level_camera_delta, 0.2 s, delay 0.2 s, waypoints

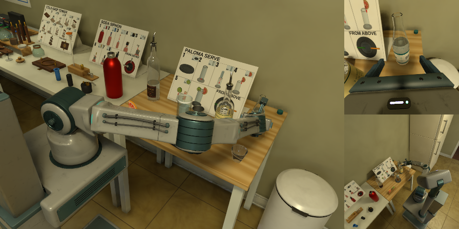R 400 660 927, 34 50 80, 92 0 -40, 99. Base. Camera 774, 3 57 82, 100 -4 0

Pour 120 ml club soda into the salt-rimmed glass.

R507513518500499500500 B500500500
